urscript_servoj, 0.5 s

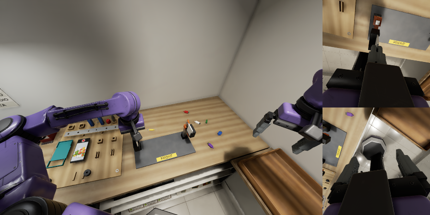R joints 157 63 47 115 80 120 -158, 407 -288 357, 0 0 -100, -34 -94 0, 94. L joints 90 63 100 130 -45 -120 137, 392 204 223, 4 2 -100, 49 -87 1, 3. Torso joints 824. Base. Camera 131 20 685, 71 17 -69, 23 -97 0
servoj([2.7345, 1.1050, 0.8232, 2.0115, 1.4002, 2.0914, -2.7531]) # right
rq_move(0) # right
servoj([1.5698, 1.1075, 1.7416, 2.2674, -0.7914, -2.1026, 2.3900]) # left
rq_move(248) # left
set_torso([0.824])
set_base([0.000, 0.000, 0.0000])

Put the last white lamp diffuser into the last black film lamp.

servoj([2.7332, 1.1046, 0.8299, 2.0077, 1.3971, 2.1006, -2.7583]) # right
servoj([1.4743, 1.1108, 1.7442, 2.2702, -0.9082, -2.0459, 2.3496]) # left
rq_move(255) # left
set_torso([0.822])
set_base([0.000, 0.000, -0.0003])
